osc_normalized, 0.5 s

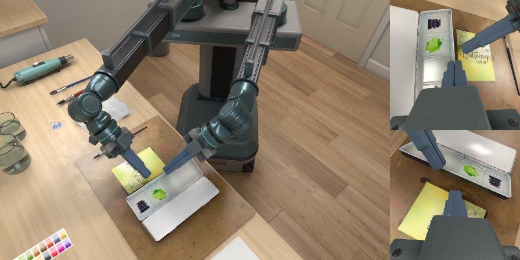R 806 -192 35, 26 61 -75, 92 -39 0, 0. L 796 -127 52, 28 -68 -67, -62 -66 41, 0. Camera 1222 -11 735, -64 -7 -76, -11 99 1

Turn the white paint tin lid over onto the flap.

[0.123, 0.137, -0.003, 0.000, 0.000, 0.000, 1.00, 0.034, 0.031, 0.064, -0.168, 0.221, -0.026, 0.74]
